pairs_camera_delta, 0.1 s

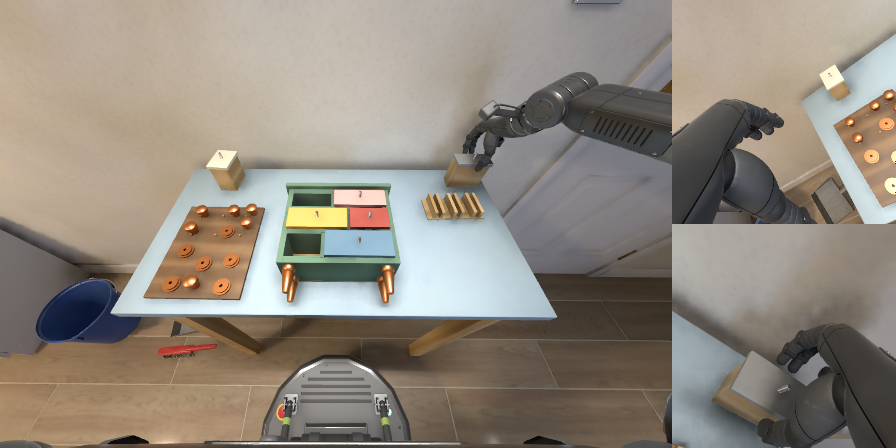R 375 -179 609, 0 60 80, 2 -80 60, 59, tips 15 10 124, 24 84 125, 6 83 125, -10 40 66, -21 39 60. L -418 -96 199, 0 60 80, 0 80 -60, 96, tips 15 12 123, 21 -106 124, 4 -106 125, -13 -107 122, -28 -104 102. Base. Head 0 46. Camera 468, 0 -60 -80

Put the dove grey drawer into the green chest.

R: position x=+0 y=+0 z=-1 grip=-9 thumb thumb_x=+0 thumb_y=+5 thumb_z=+0 index index_x=+0 index_y=-5 index_z=+0 middle middle_x=+0 middle_y=-5 middle_z=+0 ring ring_x=+0 ring_y=+0 ring_z=+0 little little_x=+0 little_y=+0 little_z=+0 | L: position x=+0 y=+0 z=+0 rotation rx=+0.0 ry=+0.0 rz=+0.0 | base forward=+0 left=+0 turn_left=+0.0
